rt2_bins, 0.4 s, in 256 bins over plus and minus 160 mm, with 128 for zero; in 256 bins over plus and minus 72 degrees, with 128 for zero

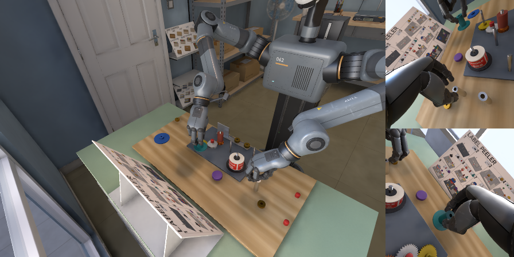R 632 -114 135, 1 0 -100, 92 39 1, 17, tips 17 29 123, 25 62 124, 6 64 124, -14 43 56. L 604 139 96, 1 1 -100, -68 73 0, 28, tips 17 -24 124, 26 -69 125, 6 -69 125, -13 -40 67. Base. Camera 1032 288 662, -52 -57 -64, -70 71 -6

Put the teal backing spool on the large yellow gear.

0 87 90 143 128 128 136 250 128 126 128 128 128 128 128 128 128 128 128 128 128 128 128 128 128 128 179 128 128 128 128 128 128 128 128 128 128 128 128 128 128 128
